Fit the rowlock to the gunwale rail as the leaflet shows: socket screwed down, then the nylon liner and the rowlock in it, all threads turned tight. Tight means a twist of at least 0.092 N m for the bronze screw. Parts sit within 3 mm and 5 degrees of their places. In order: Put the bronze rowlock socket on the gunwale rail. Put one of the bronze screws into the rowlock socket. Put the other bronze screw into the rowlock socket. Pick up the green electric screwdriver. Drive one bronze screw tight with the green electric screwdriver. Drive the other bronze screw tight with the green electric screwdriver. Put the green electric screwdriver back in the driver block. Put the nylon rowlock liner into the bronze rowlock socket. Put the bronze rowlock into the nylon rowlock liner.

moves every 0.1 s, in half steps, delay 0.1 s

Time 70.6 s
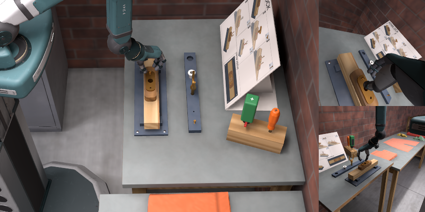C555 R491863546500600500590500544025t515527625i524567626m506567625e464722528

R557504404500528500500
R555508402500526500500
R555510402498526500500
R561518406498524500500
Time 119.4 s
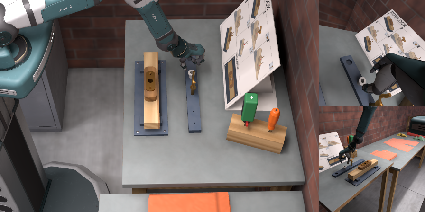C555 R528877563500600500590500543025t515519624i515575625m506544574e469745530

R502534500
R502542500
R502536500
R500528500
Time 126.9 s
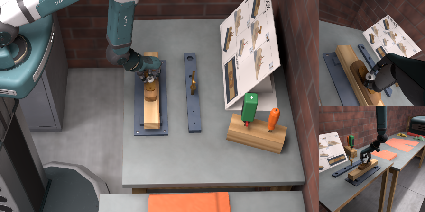C555 R490871542501600500591500542011t515530624i515566625m506545563e467730527

Rt501497500i500503500m500500501
Rt501495500i500505500
Rt501491500i500508500m500499504
Rt500492500i500505500m500500506
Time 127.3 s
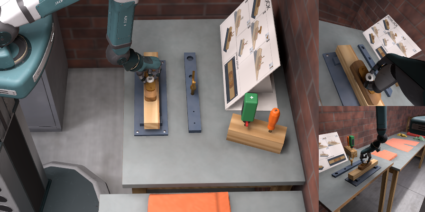C555 R490871542500600500591500542015t515527624i515569625m506545564e467730527

Ri500503501m500500506
Rm500500506
Rm500499505
hold
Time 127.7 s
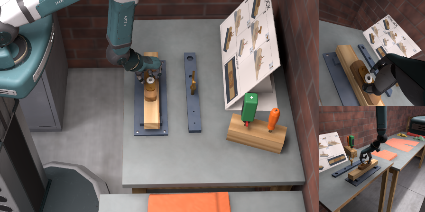C555 R490871542500600500591500542025t515519624i515574625m506544570e467730527

hold
R500498500
R502480498
R504456498500500502500
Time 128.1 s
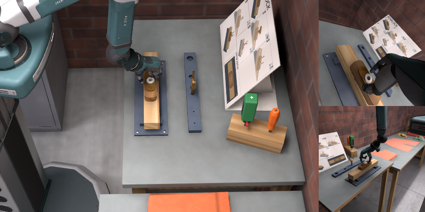C555 R490870542500600500591500542025t515519624i515574626m506543574e467730527

R530448500497504508500
R564454503495506516500
R596470503490508521500
R612484502490508525500
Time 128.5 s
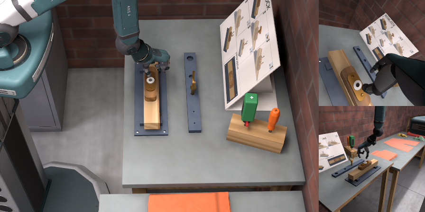C555 R498861542493600497592507539025t515519624i515574626m506543574e465720524

R616492502490508525500
R616494502490508525500
R596506499492506522500
R574524497495504516500
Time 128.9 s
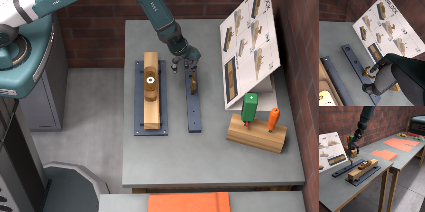C555 R521859543475596491591527532025t515519624i515574626m506543574e468723520

R544534497497502508500
R520530497500502504500
R504518498
hold
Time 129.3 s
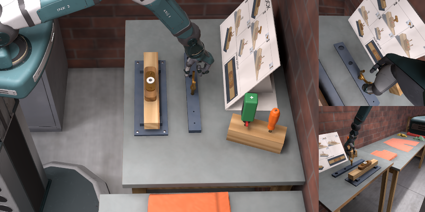C555 R529865542468594490590533530025t515519624i515574626m506543574e472734519

hold
R500500500
hold
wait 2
R500522500
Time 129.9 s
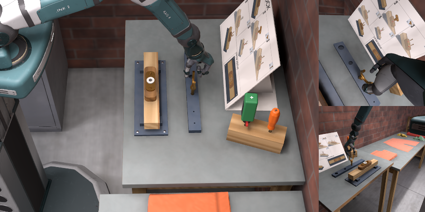C555 R529866542469594490590533530025t515519624i515574626m506543574e472735519

R500546500
R500560500
R502556502500500498500
R500550500
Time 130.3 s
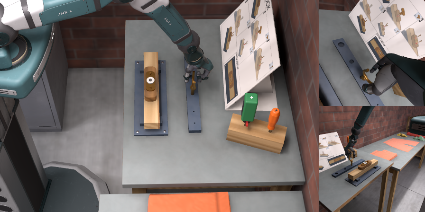C555 R529875543469594490590533530025t515519624i515574626m506543574e473742520

R498542500
R500534500
R500526500
R500516500
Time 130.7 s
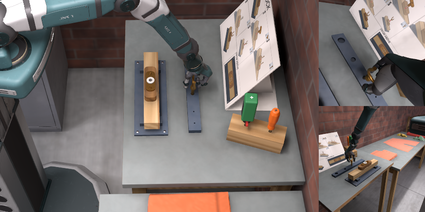C555 R529883543469595490590532530025t515519624i515574626m506543574e473750520

hold
hold
hold
Rt500504501i500494500
hold
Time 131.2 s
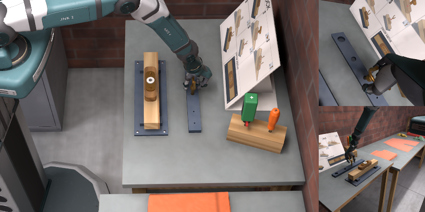C555 R529884543469595490590532530025t515519624i515574626m506543574e473752520

Rt500504501i500494500
Rt500505500i500494500
Rt500506500i500494500
Rt500506500i500494500
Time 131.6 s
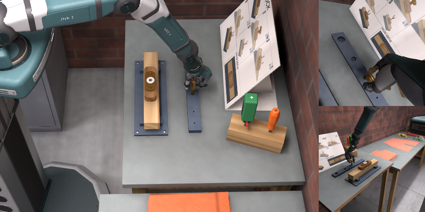C555 R529884543469595490590532530016t515524625i516567626m506543574e473752520

Rt500506500i500494500
Rt500505500i500494500
Rt500506500i501494500
Rt500503499i501496499
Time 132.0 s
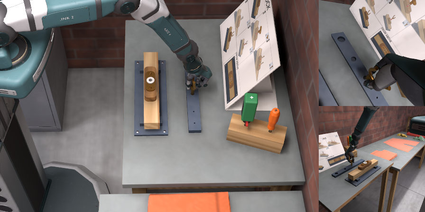C555 R529884543469595490590532530007t515530625i515561626m506543574e473752520

Rt500509497i501491497m500500499
Rt501515495i502485494m500500497
Rt501517494i502484494
Rt502518494i503484494m500500497
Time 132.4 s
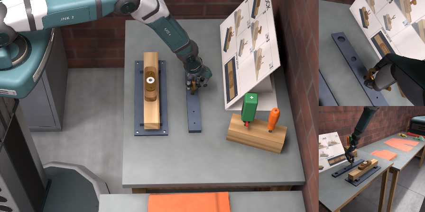C555 R529884543469595490590532530005t515531625i516559626m506544572e473752520

Rm500500497
Rt502517495m500500497
Rm500500497
R500488500
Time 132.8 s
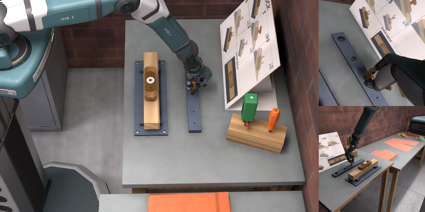C555 R529884543469595490590532530005t515532624i516559626m506544569e473752520

R500470500m500500497
R496448500
R490426499
R478412498m500500497
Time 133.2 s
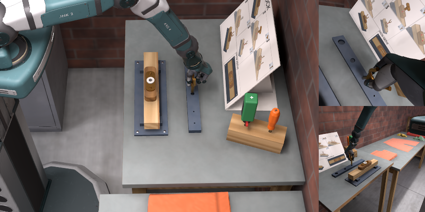C555 R529877543470595490590532530005t515532624i516559626m506544566e473747520

R464410499
R450420498500500502500
R438440498502502502500m500501499
R430462497
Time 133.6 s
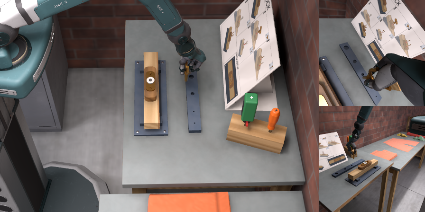C555 R521860542470595491590532530005t515532624i516559626m506544563e470728520

R426480499502504502500
R428490499502504502500
R430494497502504502500
R442496498502502502500
